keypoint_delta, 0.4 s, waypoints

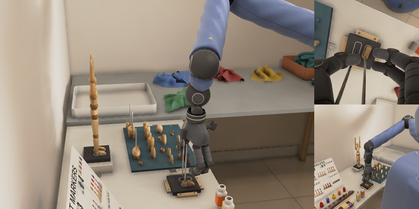R 126 644 988, -1 100 0, 46 0 -89, 22, tips 0 -23 158, 15 21 160, -15 21 161. Camera 709, 1 39 92, 100 -2 0

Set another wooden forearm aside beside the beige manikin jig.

R500412501502500497499500505t500502500i500500500m500499499
